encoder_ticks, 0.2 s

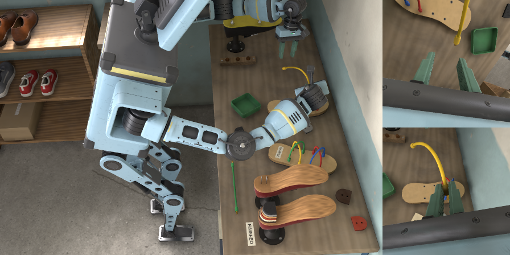R joints 89 14 -54 60 -83 62 -74, 657 7 236, 17 82 -55, 94 3 34, 10. L joints 99 27 -60 64 -99 104 -42, 601 208 227, -8 -19 -98, -97 -22 13, 40. Torso joints 450. Base. Camera 263 -1197 1440, -4 65 -76, 100 -2 -7
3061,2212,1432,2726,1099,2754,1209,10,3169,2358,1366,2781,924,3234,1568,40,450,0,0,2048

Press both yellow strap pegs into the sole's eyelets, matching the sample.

3062,2212,1433,2725,1099,2755,1208,0,3169,2358,1366,2780,924,3234,1568,40,450,0,0,2049
